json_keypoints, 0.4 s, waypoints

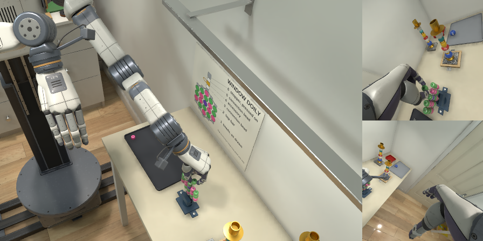R 618 90 494, 0 0 -100, 100 0 0, 96, tips 15 -12 123, 21 106 124, 4 106 125, -13 107 122, -28 104 102. L 720 387 184, 0 0 -100, -70 -72 0, 5, tips 15 -33 124, 16 -60 126, 7 -45 62, -10 -43 56, -22 -42 51. Camera 1181 33 1095, -57 35 -74, 47 88 6
{"right": {"points": [618.3, 90.3, 614.2, 560.3, 90.4, 494.2, 676.3, 90.4, 494.2], "thumb": [14.9, -12.0, 123.1], "index": [21.1, 105.6, 124.2], "middle": [3.9, 106.3, 125.3], "ring": [-12.6, 106.7, 121.6], "little": [-28.1, 104.3, 102.2]}, "left": {"points": [720.4, 387.2, 303.6, 711.5, 377.8, 183.6, 729.0, 395.8, 183.5], "thumb": [15.1, -32.7, 124.1], "index": [15.7, -60.4, 125.6], "middle": [6.6, -45.3, 62.4], "ring": [-10.4, -43.2, 55.5], "little": [-22.1, -41.8, 50.7]}}

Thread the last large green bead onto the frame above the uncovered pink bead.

{"right": {"points": [618.3, 90.6, 614.2, 560.3, 90.7, 494.2, 676.3, 90.7, 494.1]}, "left": {"points": [721.2, 387.0, 287.6, 714.1, 379.5, 167.7, 728.1, 393.8, 167.6], "thumb": [15.8, -44.1, 120.8], "index": [17.4, -49.5, 122.2], "middle": [6.6, -45.3, 62.3], "ring": [-10.6, -43.5, 55.4], "little": [-21.7, -41.8, 50.6]}}
